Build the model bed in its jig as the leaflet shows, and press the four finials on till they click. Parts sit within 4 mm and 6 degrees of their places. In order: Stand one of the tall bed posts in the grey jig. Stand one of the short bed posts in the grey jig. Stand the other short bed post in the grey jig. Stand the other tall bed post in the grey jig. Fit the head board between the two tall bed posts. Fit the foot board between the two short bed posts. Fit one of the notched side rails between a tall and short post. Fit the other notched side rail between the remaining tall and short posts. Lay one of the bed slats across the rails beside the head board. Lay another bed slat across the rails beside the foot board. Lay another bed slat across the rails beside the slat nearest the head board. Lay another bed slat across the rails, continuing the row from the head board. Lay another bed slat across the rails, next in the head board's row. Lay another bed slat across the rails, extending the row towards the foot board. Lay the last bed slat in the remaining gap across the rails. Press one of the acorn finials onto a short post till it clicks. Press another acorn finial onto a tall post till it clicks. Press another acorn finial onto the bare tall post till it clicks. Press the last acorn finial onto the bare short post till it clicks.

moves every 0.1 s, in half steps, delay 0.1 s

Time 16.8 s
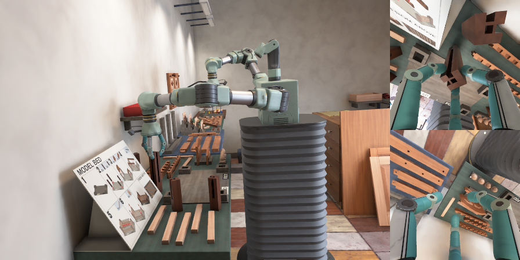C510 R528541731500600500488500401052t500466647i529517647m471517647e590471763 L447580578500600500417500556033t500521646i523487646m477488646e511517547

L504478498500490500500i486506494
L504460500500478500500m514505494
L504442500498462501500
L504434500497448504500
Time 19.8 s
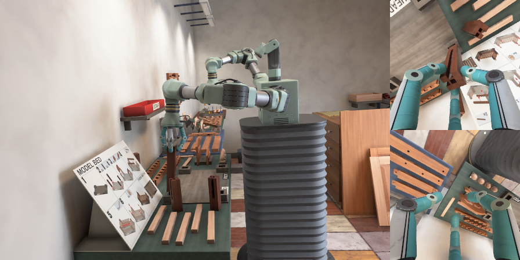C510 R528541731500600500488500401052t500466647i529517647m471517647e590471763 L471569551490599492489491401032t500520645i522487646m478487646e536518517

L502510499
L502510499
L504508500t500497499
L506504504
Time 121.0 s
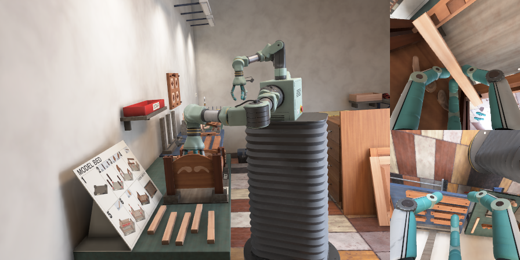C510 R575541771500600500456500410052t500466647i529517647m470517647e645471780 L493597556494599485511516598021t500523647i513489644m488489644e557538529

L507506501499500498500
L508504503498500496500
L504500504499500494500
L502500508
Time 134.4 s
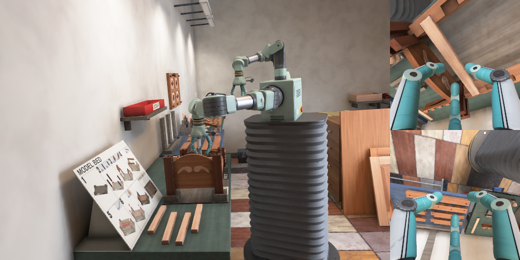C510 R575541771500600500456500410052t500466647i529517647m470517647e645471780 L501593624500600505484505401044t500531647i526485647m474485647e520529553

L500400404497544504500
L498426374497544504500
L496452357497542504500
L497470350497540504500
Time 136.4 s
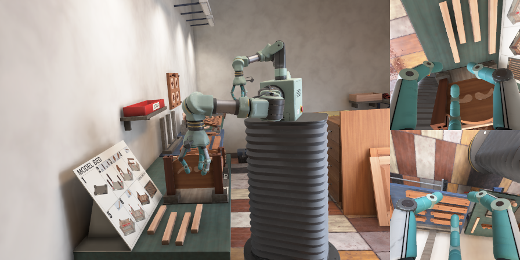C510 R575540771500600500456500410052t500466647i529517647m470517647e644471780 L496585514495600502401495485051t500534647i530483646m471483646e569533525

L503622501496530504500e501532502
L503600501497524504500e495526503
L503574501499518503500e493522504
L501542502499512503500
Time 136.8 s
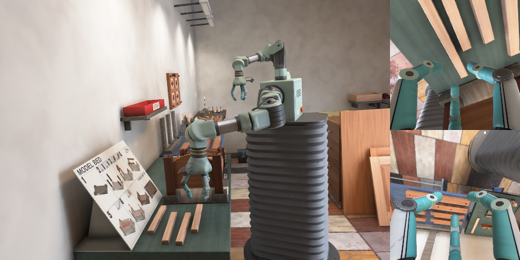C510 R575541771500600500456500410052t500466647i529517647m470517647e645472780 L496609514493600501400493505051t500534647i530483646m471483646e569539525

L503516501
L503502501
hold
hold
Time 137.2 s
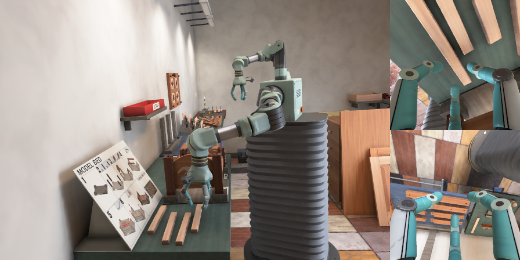C510 R575540771500600500456500410052t500466647i529517647m470517647e645471780 L496614514492600501401492510051t500534647i530483646m471483646e569541525

L501506502499500498500
L501516502
L501526502
L501526502t500495500i497502500m503502500
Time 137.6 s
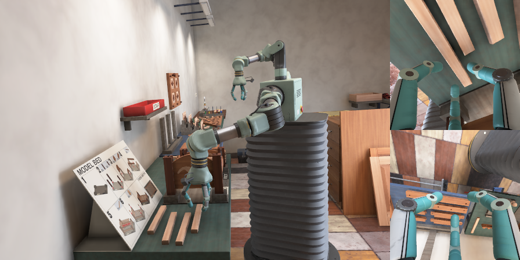C510 R575540771500600500455500410052t500466647i529517647m470517647e645471780 L496617514493600500401493510051t500534647i530483646m471483646e568541525

L501522502t500487500i490506500m510506500
L501516502
Lt500494500i490506500m510506500
L503502501i496502500m505502500
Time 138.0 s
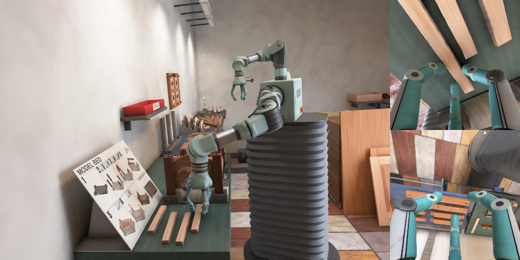C510 R575540771500600500456500410052t500466647i529517647m470517647e644471780 L496621515493600500401493510032t500523647i522488647m479488647e567542526

Lt500497499i499501500m501501500
Lt500493498i496503498m504503498
Lt500490496i492505495m508506495
L503492501t500489496i490506495m510507495
L503468501500508500500i492506496
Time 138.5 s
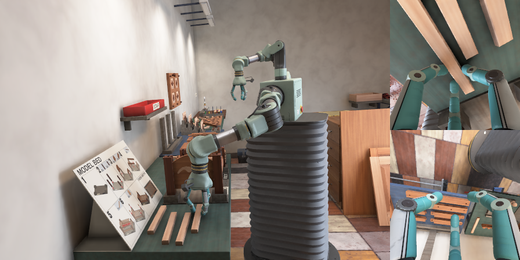C510 R575540771500600500455500410052t500466647i529517647m470517647e644471780 L496621515493600500401493510027t500522647i518488646m483488646e566542526

L503438501500516500500t500489496i495507498m506507497
L501402502500528500500i495506498m505507497e513478496
L503376501498536501500e515472495
L503356501498542501500e513464496
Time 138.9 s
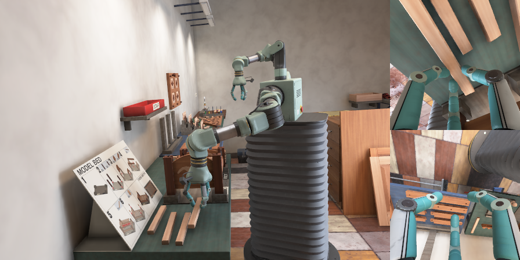C510 R575540771500600500456500410052t500466647i529517647m470517647e645471780 L496613514493600501402493518022t500522647i514489645m487489645e568539525

L504348503498546501500e504454496
Re496502500 L503346514498550501500e499450498
L506350530498554501500e496450502
L511362559496558502500
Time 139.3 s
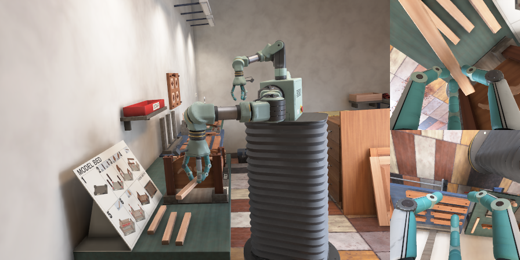C510 R575541771500600500455500410052t500466647i529517647m470517647e644471780 L496587515493600502411493544022t500522647i513489645m487489645e570532525

L518378587496558502500
L524404613496556500500
L529428631497554499500e495480503
L530450641498554501500e490492503
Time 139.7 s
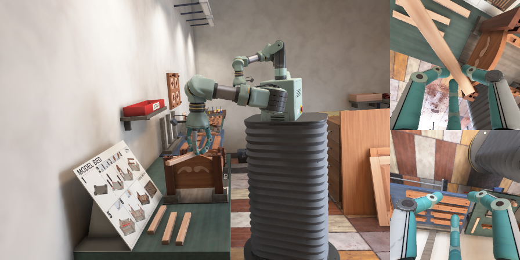C510 R575541771500600500456500410052t500466647i529517647m470517647e644471780 L498565528492600502431493572021t500522647i513489645m487489645e571524525

L530470646498554501500e478502504
L530506637498560501500e479508503
L527548623498566501500e479522502
L520594586499566503500e493530499
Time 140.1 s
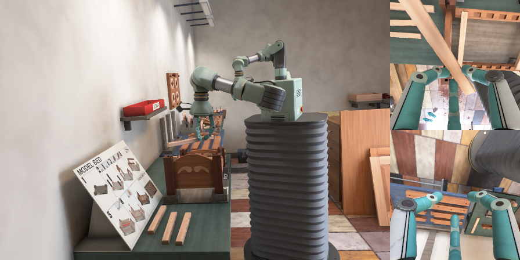C510 R575540771500600500455500410052t500466647i529517647m470517647e644471780 L503560553493600502460495591021t500522647i513489645m487489645e569523525

L510622553499562503500
L507632523499552503500
L504624509499542503500
L505600502499530503500
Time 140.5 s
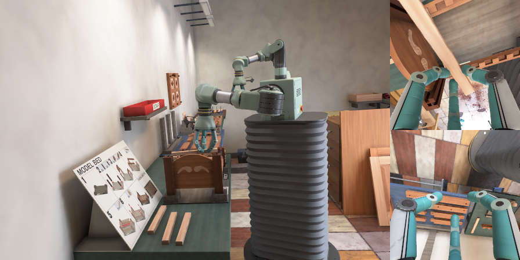C510 R575541771500600500456500410052t500466647i529517647m470517647e644471780 L506579565493600503497497600021t500522647i513489645m487489645e569527525

L504576500501522502500e500514500
L503544501
hold
hold
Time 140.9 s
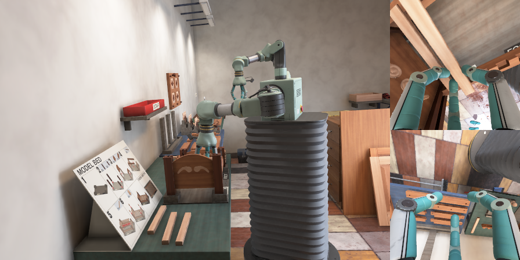C510 R575541771500600500455500410052t500466647i529517647m470517647e644471780 L506595565492600504513497599021t500522647i513489645m487489645e569529525

hold
hold
L503500501497500495500
L501504502496500491500
L501508502496500491500
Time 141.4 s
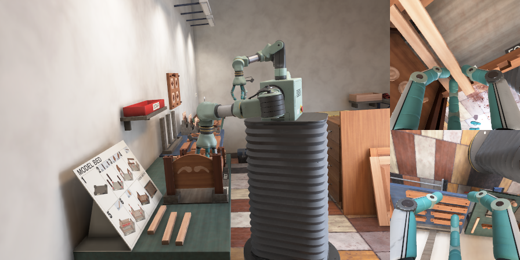C510 R575540771500600500455500410052t500466647i529517647m470517647e644471780 L506595565493600504513497599021t500522647i513489645m487489645e569530525

L500510500
L500508500498500501500
L499506503500500504500
L500504504501500506500
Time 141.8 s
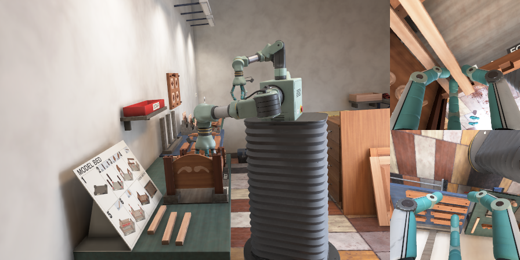C510 R575541771500600500456500410052t500466647i529517647m470517647e644471780 L505597565497600502513499599021t500522647i513489645m487489645e566529526

L503504505
L504502507500500504500
L506500508
L504500504503500501500
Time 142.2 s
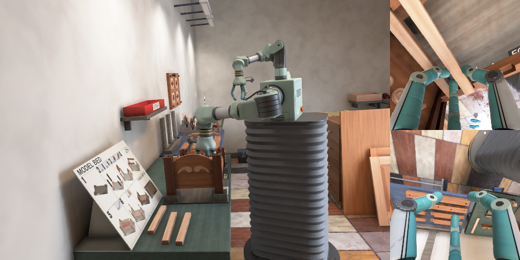C510 R575540771500600500456500410052t500466647i529517647m470517647e644471780 L505599566494600502513499599021t500522647i513489645m487489645e566530525

L504502500504500500500
L503506496506500499500
L502508495506500499500
L502506495
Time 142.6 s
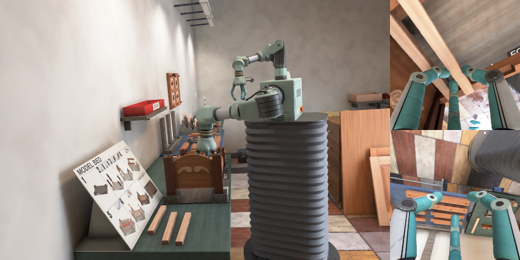C510 R575541771500600500456500410052t500466647i529517647m470517647e644471780 L506599566494600504513497599021t500522647i513489645m487489645e567530525

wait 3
Lt500494498i498503499m502503499
Lt500501500i499500500m501500500
Lt500502500i501499500m499499500
Lt500503500i503499500m497499500
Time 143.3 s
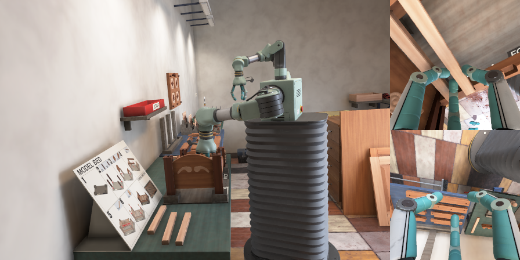C510 R575541771500600500455500410052t500466647i529517647m470517647e644471780 L506600566494600506513495599022t500523647i513488645m487489645e568530525

Lt500503500i504498500m496498500
Lt500504500i507498501m494498501
Lt500502499i507499501m493499501
Li506500501m494499501
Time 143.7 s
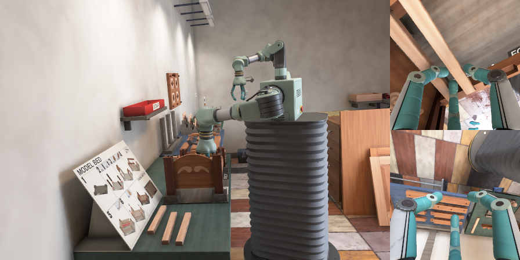C510 R575540771500600500456500410052t500466647i529517647m470517647e644471780 L506600566494600506513495599030t500527648i516486645m483487645e568530525

L503494501i505500501m495500501
L503476501
L503450501
L503424501
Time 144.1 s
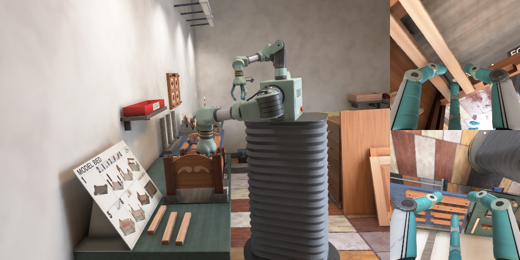C510 R575541771500600500456500410052t500466647i529517647m470517647e644471780 L506600566494600506513495599038t500528646i523486646m477486646e568530525

L503406501e502494499
L503392501
L503384501
L503388501
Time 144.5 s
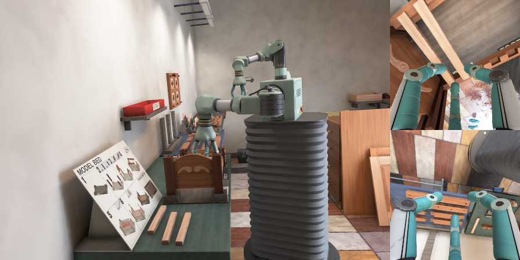C510 R575540771500600500456500410052t500466647i529517647m470517647e644471780 L506585566494600506513495599038t500528646i523486646m477487646e569528525

L503400501
L503418501
L503436501e482496504
L503460501e487498504
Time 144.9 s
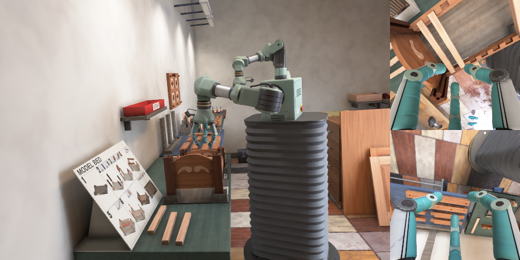C510 R575541771500600500456500410052t500466647i529517647m470517647e644471780 L506567566494600506513495599038t500528646i523486646m477487646e567525525

hold
L503494501
hold
hold
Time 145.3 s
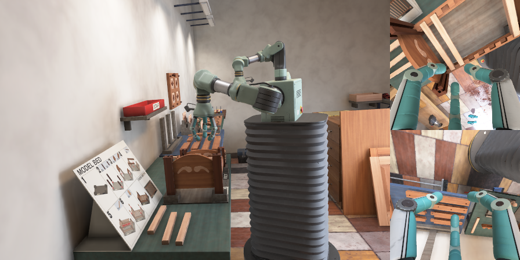C510 R575541771500600500456500410052t500466647i529517647m470517647e645472780 L506562566494600506513495599038t500528646i523486646m477487646e566524526

hold
B500507505
B500520513
B499535521
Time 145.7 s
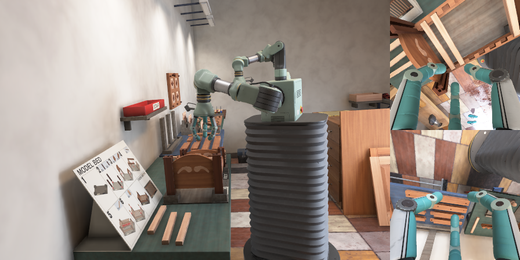C510 R574541770500600499456499410052t500466647i529517647m470517647e644472779 L506561564494600505512495599038t500528646i523486646m477487646e566524525

B498547528
B498554533
B498556535
B498553533
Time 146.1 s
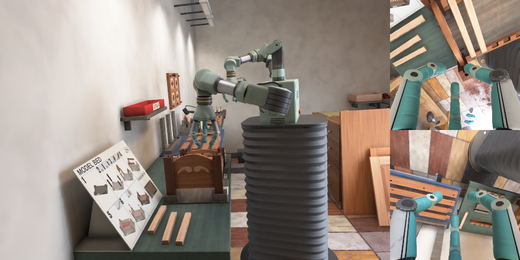C510 R556540746500600500464500407052t500466647i529517647m470517647e627471764 L506563535494600506503495600038t500528646i523486646m477487646e569524505

B498546528
B499534522
B500521513
hold
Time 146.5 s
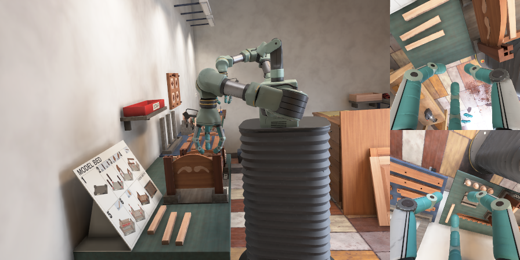C510 R543540724500600500471500404052t500466647i529517647m470517647e611472747 L509563511493600505496494600038t500528646i523486646m477487646e574524484

hold
hold
hold
hold
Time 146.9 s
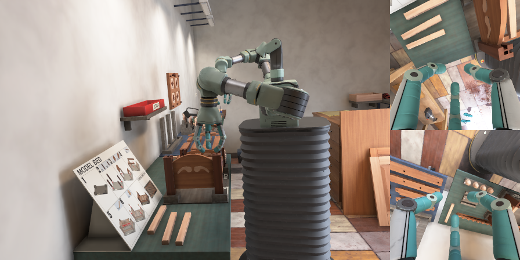C510 R543541726500600499471499404052t500466647i529517647m470517647e610472746 L509562512493600504496495600038t500528646i523486646m477487646e574524481

hold
hold
hold
hold
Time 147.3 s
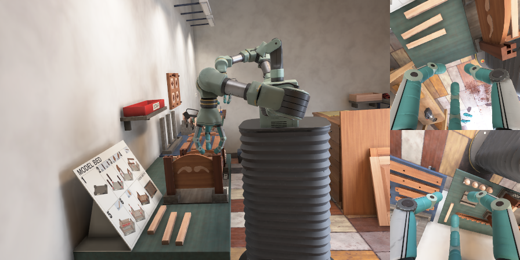C510 R542540724500600500471500404052t500466647i529517647m470517647e609472745 L509562510493600505495495600038t500528646i523486646m477487646e575524481

L500494500500486500500t500503500i503499500m497498500
L494498492501472497500t500504500i504498500m496498500
L480522478500456496500
L469554469502446495500
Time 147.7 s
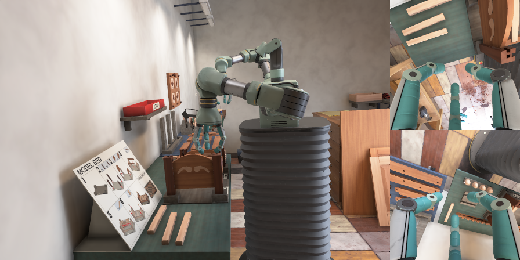C510 R543541724500600500471500404052t500466647i529517647m470517647e609472745 L508562510494600505485495599044t500531646i526485646m474485646e574524481

L461582461500438496500
L457592459500434496500
L458596456500432496500
L458596456500430496500
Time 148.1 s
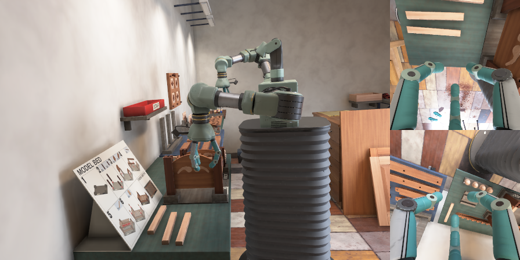C510 R542541724500600500471500404052t500466647i529517647m470517647e609472745 L501576503496600503450495586047t500531646i527484646m473485646e571526482

L458596456498430496500e462522503
L456596457498430496500e453524505
L456594457498432496500
L457592459498432496500
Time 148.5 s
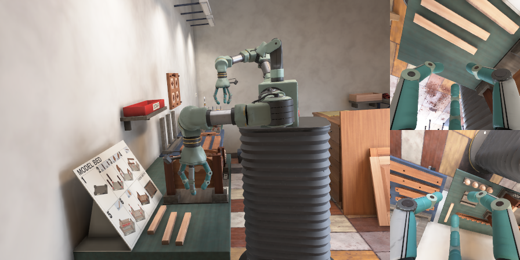C510 R543540724500600500471500404052t500466647i529517647m470517647e609472745 L493594495498600502418497558047t500532646i527484646m473485646e564530482

L461584461497438499500
L466576468497444499500
L478562478497456499500
L489548487497466499500
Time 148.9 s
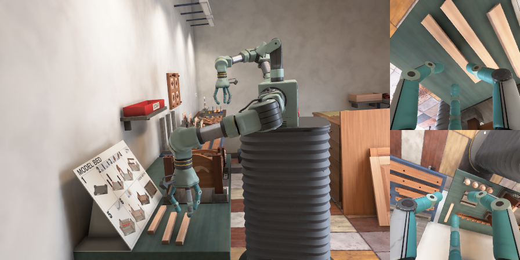C510 R542540724500600500471500404052t500466647i529517647m470517647e609472745 L485610488500600501403500524047t500532646i527484646m473485646e555533485

L497526495498480501500
L501510497
hold
hold
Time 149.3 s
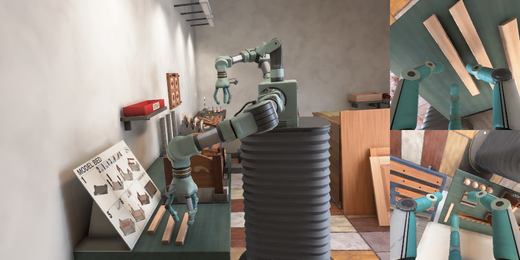C510 R543540724500600500471500404052t500466647i529517647m470517647e609472745 L484615486500600500401500512047t500532646i527484646m473485646e552534486

hold
L502512504
L502526504t500496500i497502500m503502500
L504534503t500488500i490506500m510506500
L503528501
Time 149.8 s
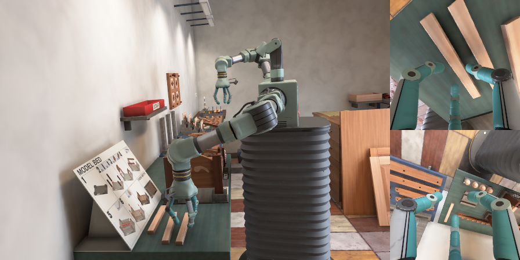C510 R543540724500600500471500404052t500466647i529517647m470517647e609472745 L484618487500600500401500512044t500530647i526485646m474485646e551534486

L503516501t500498499i497502499m503502499
Lt500495498i493504497m507504497
Lt500493497i493505496m507505496
Lt500492497i493505497m507505497
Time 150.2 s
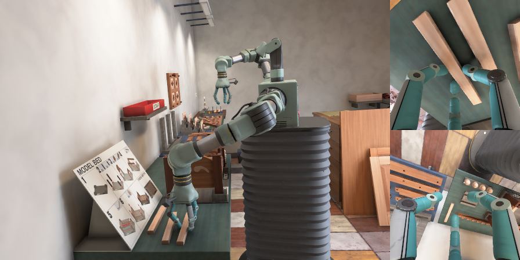C510 R543541724500600500471500404052t500466647i529517647m470517647e609472745 L484621487500600500401500512028t500523646i518489645m482489645e550535487

Lt500491497i494505497m506505497
L503492501i495506498m505506498
L504468507499502498500t500491497i496506498m504506498
L504440518499508498500
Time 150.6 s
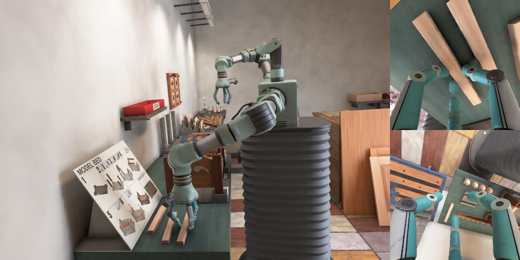C510 R542541724500600500471500404052t500466647i529517647m470517647e609472745 L484621487500600500401500512024t500523646i515489645m485489645e550535487

L506408539499522498500i495505497m506505497
L510390560500536500500
L511376577500544500500
L512370583499548498500
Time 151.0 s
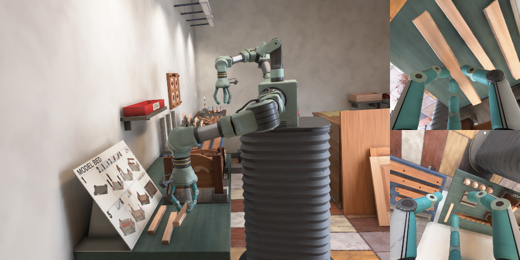C510 R543540724500600500471500404052t500466647i529517647m470517647e609472745 L485606494500600500404500526022t500523646i514489644m487489644e553533485

L512368588499550498500
L510368589499550498500
L512368588499550498500m503506498
L513368590498552496500
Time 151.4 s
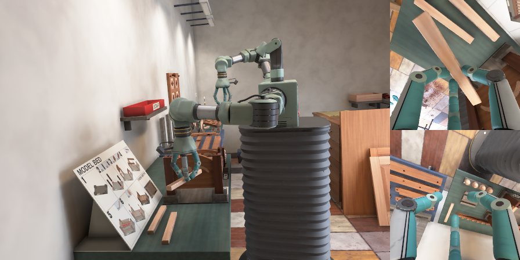C510 R542541724500600500471500404052t500466647i529517647m470517647e609472745 L487583509500600498416501554022t500522646i514489644m487489644e553531485

L515372593498552496500
Re498500501 L515382602500554496500e425478533
L516410619500560496500e424466540
L519444633500566496500e424456544
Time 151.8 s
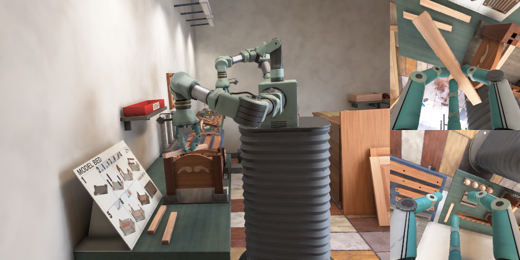C510 R542540724500600500471500404052t500466647i529517647m470517647e609472745 L489561526501600497438503578022t500523646i514489644m487489644e543529489

L521494641499566494500e426466545
L522534639500560496500e425488551
L522568634500554496500
L519584629503552496500i497506498m502507498
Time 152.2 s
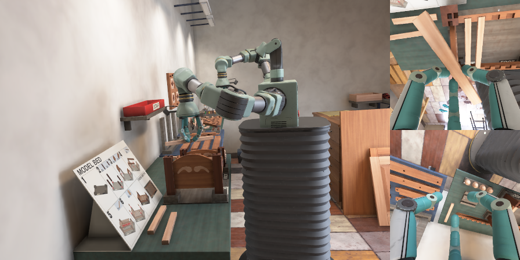C510 R543541724500600500471500404052t500466647i529517647m470517647e609472745 L492561550502600495473505596022t500523646i514489644m487489644e530523497

L518596623503548496500
L516602615503544496500i496505498m503505498
L516608590503534496500
L511608564503526496500
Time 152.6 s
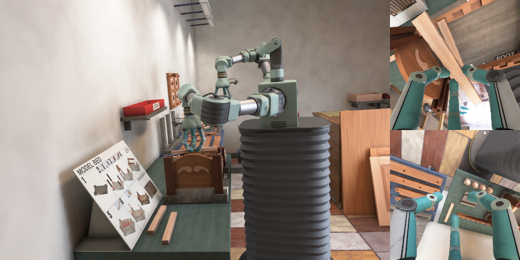C510 R542541724500600500471500404052t500466647i529517647m470517647e609472745 L495578571503600494502506600022t500523646i513489644m487490644e517529507

L508596534502514499500
L505576515
L504546504
hold
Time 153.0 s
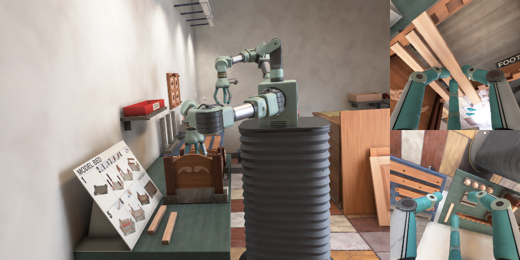C510 R543541725500600500471500404052t500466647i529517647m470517647e610472745 L496594578503600494511505599021t500523646i513489644m487489644e512537513

hold
hold
hold
L503500496502502499500
L504504496
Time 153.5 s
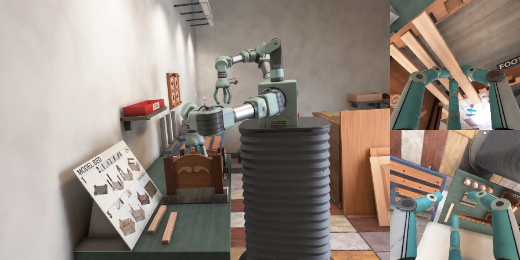C510 R543541725500600500471500404052t500466647i529517647m470517647e610472745 L496596578503600495510505599021t500523646i513489644m487489644e512539513

L504508496
L504508498
L500508500499500503500
L496506502500500504500
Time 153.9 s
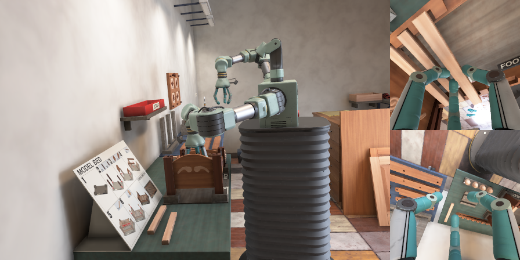C510 R543541724500600500471500404052t500466647i529517647m470517647e610472745 L496598577504600495511504599021t500523646i513489644m487489644e513540512

L499504503501502506500
L502502504501500506500
L505500506i498506498
L506500508501500502500
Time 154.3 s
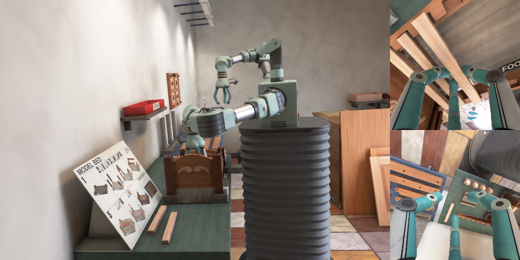C510 R543541724500600500471500404052t500466647i529517647m470517647e610472745 L496599578500600496511504599021t500523646i513489644m487489644e513540512

L504502504504500500500
L502504499511500499500
L501508493515500499500i497505498
L501510493517500498500
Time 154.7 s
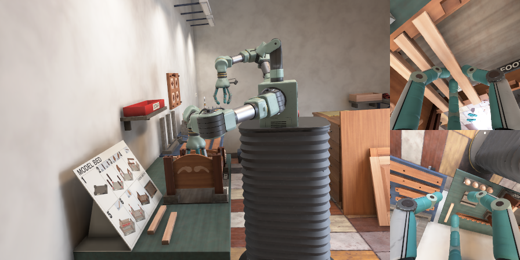C510 R542541725500600500471500404052t500466647i529517647m470517647e610472745 L496599579500600499511501599021t500523646i513489644m487489644e513541512

L501508493513500498500
L503502496
hold
hold
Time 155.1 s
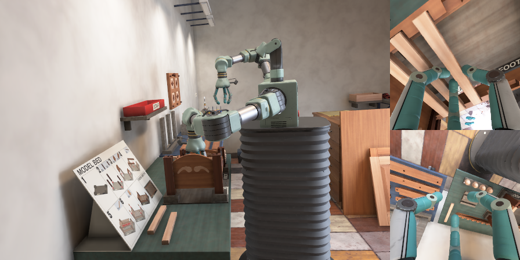C510 R543540724500600500471500404052t500466647i529517647m470517647e610472745 L496601578501600506511494599021t500523646i513489644m487489644e517543508

Lt500496499i498503499m502503499
L502498499500502500500t500501500i500501500m500501500
Lt500502500i501499500m499499500
Lt500502500i503499500m497498500
Lt500503500i504498500m496498500
